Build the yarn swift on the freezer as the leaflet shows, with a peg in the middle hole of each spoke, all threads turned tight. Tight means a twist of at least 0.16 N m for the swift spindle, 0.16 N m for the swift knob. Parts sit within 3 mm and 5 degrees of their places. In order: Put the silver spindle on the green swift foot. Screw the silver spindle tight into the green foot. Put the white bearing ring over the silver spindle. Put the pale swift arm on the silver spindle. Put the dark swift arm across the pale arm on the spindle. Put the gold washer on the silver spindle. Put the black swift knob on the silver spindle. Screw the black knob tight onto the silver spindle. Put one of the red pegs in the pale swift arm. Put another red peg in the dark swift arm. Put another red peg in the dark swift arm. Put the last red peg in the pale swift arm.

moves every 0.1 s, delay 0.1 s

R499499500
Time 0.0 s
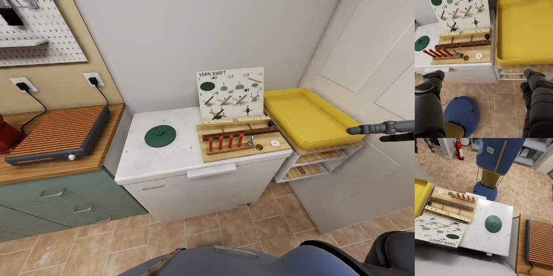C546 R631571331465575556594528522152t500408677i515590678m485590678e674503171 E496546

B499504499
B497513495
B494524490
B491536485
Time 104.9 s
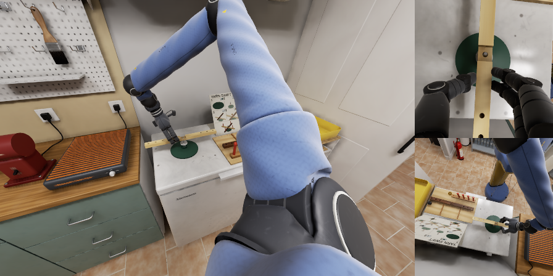C535 R454617421532594509537497407024t500476676i515523678m485522678e518478393 E451535

R500502498
R500506498
R500508499t500525489i500478491
R500508499
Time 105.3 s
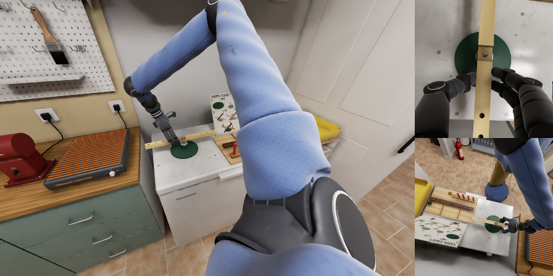C535 R454619421532594509537497407024t500476676i515523678m485522678e517480393 E451535

R500508498
R500506498
R500502499
R500499499
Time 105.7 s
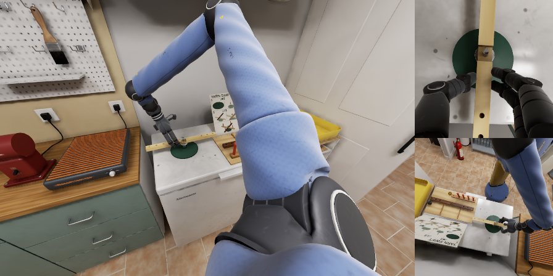C535 R454623421532594509537497407024t500476676i515523678m485522678e516481394 E451535

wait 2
Rt500513495i500489496m500489496
Rt500501500i500499500m500499500
Rt500499500i500501500m500501500
Rt500498500i500503500m500503500
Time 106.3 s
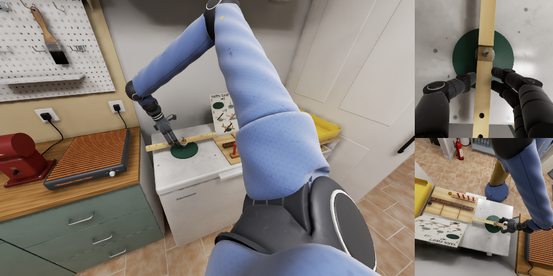C535 R454623421532594509537497407026t500475677i515524678m485523678e516481394 E451535

Rt500497500i500503500m500503500
Rt500494500i500506500m500507500
Rm500505500
Rt500497500
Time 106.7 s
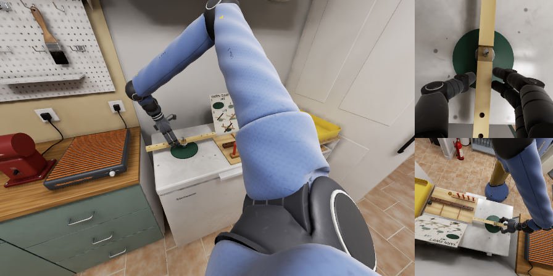C535 R454623421532594509537497407036t500470677i515528678m485529678e516481394 E451535

hold
hold
R500494499
R500486498
R507478499502500502500
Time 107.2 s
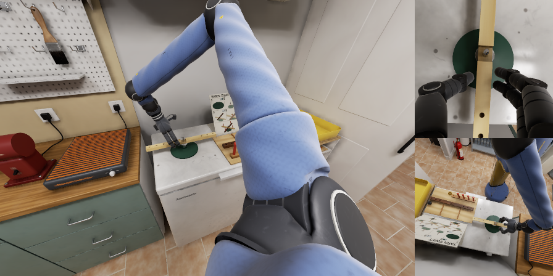C535 R454622421532594509537497407040t500468677i515531678m485530678e516481394 E451535

R518472501504499506500e545490500
R529475502505499511500
R536485503506499513500
R537493503507498513500
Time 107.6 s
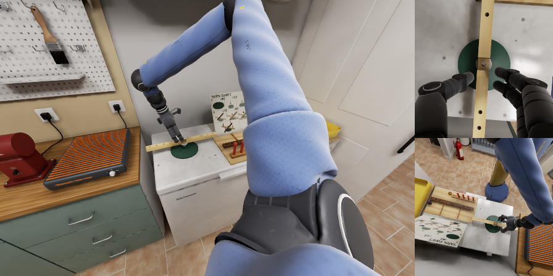C535 R463612423521597516538507408040t500468677i515531678m485530678e544477394 E451535

R535495503507498512500
R535495503506499512500
R537495503505499510500
R540496503505499508500e573536495
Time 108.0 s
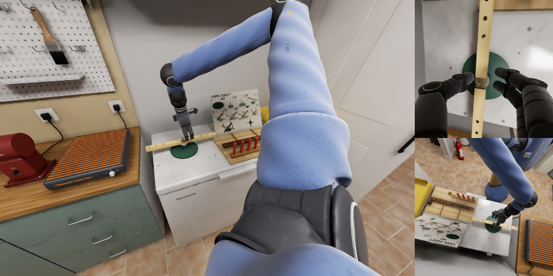C535 R478610425502597525537523410040t500468677i515531678m485530678e579485392 E451535

R540497504504500506500e568541494
R538498504503500503500e558541493
R535498504503500501500
R534498503
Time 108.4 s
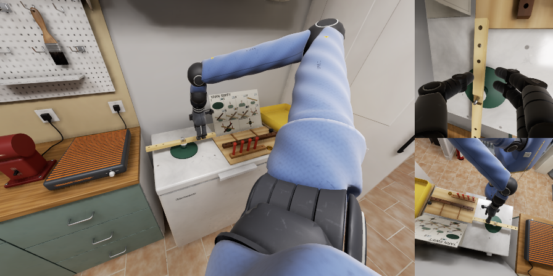C535 R492609427493595530536530412040t500468677i515531678m485530678e600499390 E451535

R533497503502501499500
R532498503
R529498503
R525499503500501498500e518526494
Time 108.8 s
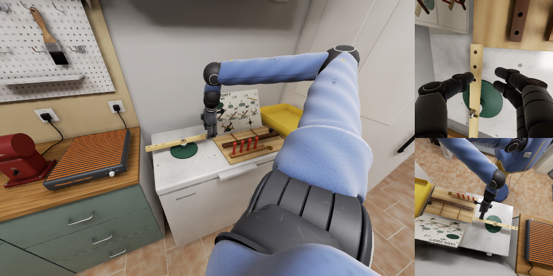C535 R507609430492594532535533412040t500468677i515531678m485530678e620521386 E451535

R522499502500501497500e511504492
R521497502501501497500e512491488
R523497502501501497500e513485485
R527499503500501497500e513475481
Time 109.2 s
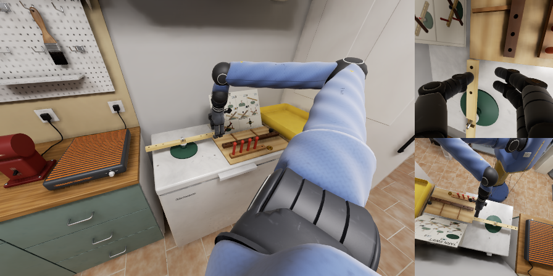C535 R517609431495594533535532412040t500468677i515531678m485530678e626519381 E451535

R530499503499501497500e510465478
R533499504499501496500e508463477
R542500506498501494500e509470478
R550502507496502492500e505470480
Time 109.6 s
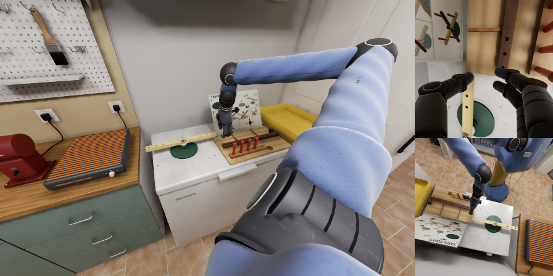C535 R531610434501595531536529411040t500468677i515531678m485530678e630504371 E451535

R552504507494503491500e490453482
R551505507492503489500e475447490
R549506508491502486500e472466503
R544510508491502487500e473483512
